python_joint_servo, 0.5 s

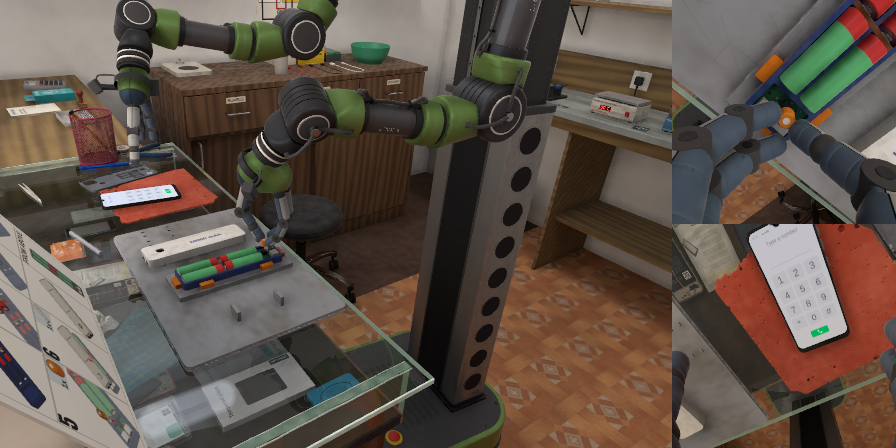R joints 1 29 71 39 -87 108, 670 -162 134, 3 1 -100, -29 -96 -2, 126, tips 0 -75 146, 12 74 147, -12 74 147. L joints -2 1 99 26 -69 137, 520 161 63, 0 0 -100, 74 -67 0, 2, tips 0 12 145, 12 -10 147, -12 -5 145. Torso joints 838. Base. Camera 762 871 488, -41 -78 -47, -89 45 5
right.servo_j([0.021, 0.514, 1.239, 0.680, -1.513, 1.881])
right.gripper.move(0.126)
right.move_thumb(0.000, -0.075, 0.146)
right.move_index(0.012, 0.074, 0.147)
right.move_middle(-0.012, 0.074, 0.147)
left.servo_j([-0.033, 0.011, 1.731, 0.458, -1.212, 2.388])
left.gripper.move(0.002)
left.move_thumb(0.000, 0.012, 0.145)
left.move_index(0.012, -0.010, 0.147)
left.move_middle(-0.012, -0.005, 0.145)
torso.move(0.838)
base.move(0.000, 0.000, 0.000)

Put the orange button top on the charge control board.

right.servo_j([0.021, 0.515, 1.237, 0.681, -1.512, 1.881])
left.servo_j([-0.023, 0.009, 1.728, 0.477, -1.207, 2.377])
left.gripper.move(0.000)
left.move_thumb(0.000, 0.009, 0.144)
left.move_index(0.012, -0.005, 0.145)
left.move_middle(-0.012, -0.005, 0.146)
